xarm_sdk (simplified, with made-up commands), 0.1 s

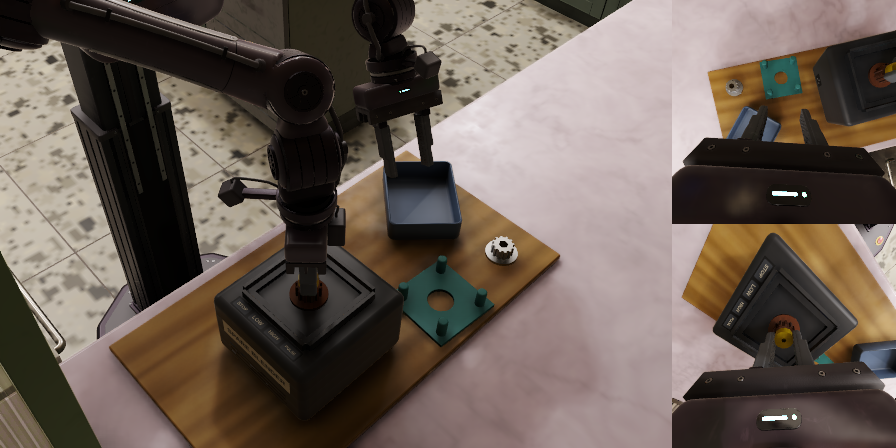R 565 -95 171, 0 0 -100, -73 69 0, 25. L 528 126 206, 46 -15 -88, -30 -95 0, 47. Base. Camera 1005 -466 904, -49 46 -74, 68 73 1
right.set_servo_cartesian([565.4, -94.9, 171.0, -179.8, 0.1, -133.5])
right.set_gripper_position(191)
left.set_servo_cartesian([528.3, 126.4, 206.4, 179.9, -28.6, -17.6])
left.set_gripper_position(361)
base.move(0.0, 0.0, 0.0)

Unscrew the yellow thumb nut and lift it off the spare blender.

right.set_servo_cartesian([563.9, -94.9, 171.3, -179.8, 0.0, -107.5])
right.set_gripper_position(0)
left.set_servo_cartesian([528.0, 126.2, 207.0, 179.9, -28.7, -17.6])
